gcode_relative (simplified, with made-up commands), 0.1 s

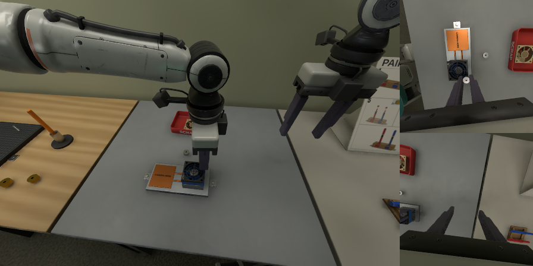R 409 -292 147, 0 0 -100, -18 -98 0, 74. L 383 -35 75, 0 -1 -100, 100 -8 0, 19. Base. Head -4 46. Camera 151 -6 429, 69 -5 -72, -7 -100 0

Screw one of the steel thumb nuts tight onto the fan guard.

T2 G91 G1 X0.5 Y-0.2 Z-0.1 A0.0 B0.1 C-11.9 S0.4
